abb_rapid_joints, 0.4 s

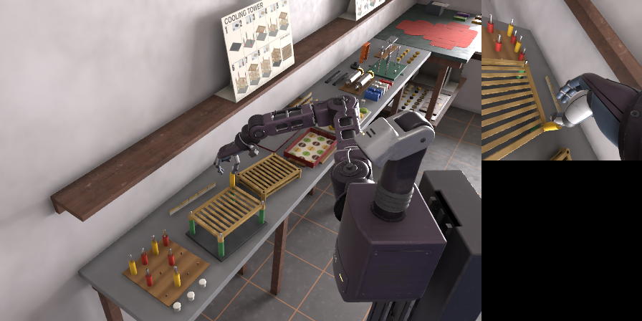R joints 73 104 -90 102 85 -36 8, 371 -512 196, 0 0 -100, 99 -13 0, 28, tips 13 19 105, 20 60 105, 5 60 105, -8 34 55, -18 33 49. Torso joints 746. Base. Camera 361 587 1090, -2 -79 -61, -100 3 1
MoveAbsJ [72.9,103.9,-89.8,101.6,85.1,-36.4,8.4], vmax, fine, tool0;
g_MoveTo 27.9;
Set_thumb [12.6,19.2,104.7];
Set_index [20.0,59.7,105.2];
Set_middle [5.1,59.8,105.3];
Set_ring [-8.2,33.9,54.7];
Set_little [-18.2,32.7,49.4];
Set_torso [745.6];
Set_base [0.0,0.0,0.0];

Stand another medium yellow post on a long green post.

MoveAbsJ [71.1,91.2,-87.7,107.0,63.6,-41.6,36.1], vmax, fine, tool0;
g_MoveTo 28.0;
Set_thumb [12.7,19.3,104.7];
Set_index [20.0,59.9,105.1];
Set_middle [5.1,59.9,105.3];
Set_ring [-8.3,33.4,54.9];
Set_little [-17.3,33.4,49.1];
